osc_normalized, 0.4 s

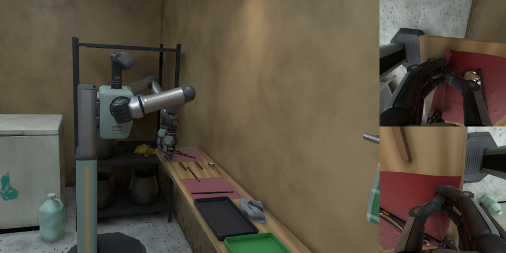R 390 17 19, -4 0 -100, -100 -2 4, 0, tips 0 -3 144, 23 -4 144, 0 9 148, -23 -7 143. L 390 199 17, -3 -1 -100, 100 1 -3, 0, tips 0 6 143, 23 -2 144, 0 -11 146, -23 -2 144. Base. Camera -91 -1903 691, 29 93 -23, 96 -29 6

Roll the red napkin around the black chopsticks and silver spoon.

[0.000, 0.000, 0.000, 0.000, 0.000, 0.000, 1.00, 0.000, 0.000, 0.000, 0.000, 0.000, 0.000, 0.000, 0.000, 0.000, 0.000, 0.000, 0.000, 0.000, 0.000, 0.000, 0.000, 0.000, 0.000, 1.00, 0.000, 0.000, 0.000, 0.000, 0.000, 0.000, 0.000, 0.000, 0.000, 0.000, 0.000, 0.000, 0.000, 0.000, 0.000]
